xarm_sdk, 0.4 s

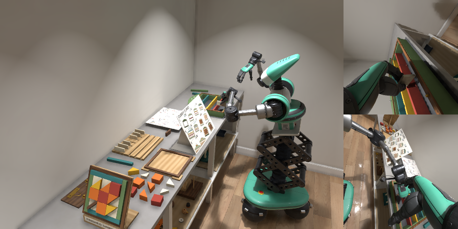R 365 -178 306, -1 0 -100, 61 79 -1, 96, tips 15 -12 123, 21 106 124, 4 106 125, -13 107 122, -28 104 102. L 545 -135 86, 61 1 -79, -3 100 -1, 3, tips 15 -38 125, 24 -56 125, 6 -56 126, -10 -42 58, -21 -41 53. Base. Camera -48 2150 1089, 39 -81 -43, -90 -43 0
right.set_servo_cartesian([365.1, -177.9, 306.4, -179.5, -0.3, 142.1])
right.set_gripper_position(850)
right.move_thumb(15.1, -12.1, 123.1)
right.move_index(21.1, 105.7, 124.2)
right.move_middle(4.0, 106.4, 125.3)
right.move_ring(-12.5, 106.8, 121.6)
right.move_little(-28.1, 104.4, 102.2)
left.set_servo_cartesian([544.8, -134.9, 85.8, -179.1, 37.5, -177.6])
left.set_gripper_position(27)
left.move_thumb(14.8, -38.2, 125.1)
left.move_index(23.9, -56.1, 125.4)
left.move_middle(6.3, -56.4, 125.5)
left.move_ring(-10.0, -41.8, 58.0)
left.move_little(-21.3, -41.2, 52.8)
base.move(0.0, 0.0, 0.0)

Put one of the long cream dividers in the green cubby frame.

right.set_servo_cartesian([365.1, -177.8, 306.6, -179.5, -0.3, 142.1])
right.move_thumb(14.9, -12.0, 123.1)
right.move_index(21.1, 105.6, 124.3)
right.move_middle(3.9, 106.3, 125.3)
right.move_ring(-12.6, 106.7, 121.6)
right.move_little(-28.2, 104.3, 102.2)
left.set_servo_cartesian([543.9, -133.7, 81.7, -179.0, 38.3, -179.7])
left.set_gripper_position(0)
left.move_thumb(16.5, -46.4, 122.8)
left.move_index(23.0, -51.6, 124.6)
left.move_middle(5.7, -51.8, 123.7)
left.move_ring(-10.1, -41.8, 57.3)
left.move_little(-21.3, -41.1, 52.2)
